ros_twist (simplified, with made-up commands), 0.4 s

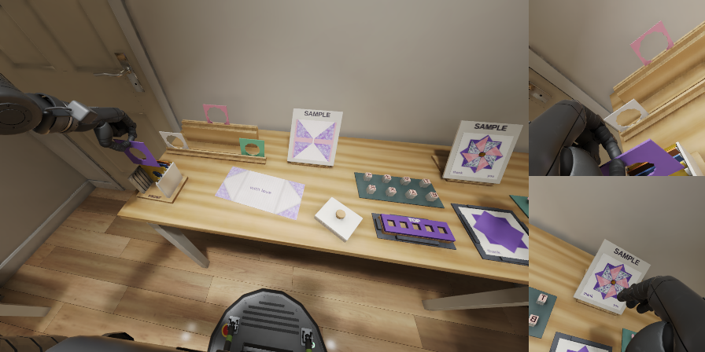R 422 -531 267, 0 0 -100, 95 -30 0, 96, tips 15 -12 123, 21 106 124, 4 106 125, -13 107 122, -28 104 102. L 446 410 192, 11 0 -99, -99 -1 -11, 0, tips 17 -38 106, 19 -51 108, 6 -45 62, -10 -43 56, -22 -41 51. Base. Camera 133 10 493, 63 9 -77, 13 -99 -2

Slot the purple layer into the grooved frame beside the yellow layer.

right_twist: {linear: {x: 0.000, y: 0.000, z: 0.000}, angular: {x: 0.00, y: 0.00, z: 0.00}}
right_gripper: {position: 0.096}
right_thumb: {thumb_x: 0.000, thumb_y: 0.000, thumb_z: 0.000}
right_index: {index_x: 0.000, index_y: 0.000, index_z: 0.000}
right_middle: {middle_x: 0.000, middle_y: 0.000, middle_z: 0.000}
right_ring: {ring_x: 0.000, ring_y: 0.000, ring_z: 0.000}
right_little: {little_x: 0.000, little_y: 0.000, little_z: 0.000}
left_twist: {linear: {x: -0.002, y: 0.001, z: -0.065}, angular: {x: 0.05, y: -0.04, z: 0.02}}
left_gripper: {position: 0.000}
left_thumb: {thumb_x: 0.000, thumb_y: 0.000, thumb_z: 0.000}
left_index: {index_x: 0.000, index_y: 0.000, index_z: 0.000}
left_middle: {middle_x: 0.000, middle_y: 0.000, middle_z: 0.000}
left_ring: {ring_x: 0.000, ring_y: 0.000, ring_z: 0.000}
left_little: {little_x: 0.000, little_y: 0.000, little_z: 0.000}
cmd_vel: {linear: {x: 0.000, y: 0.000}, angular: {z: 0.000}}
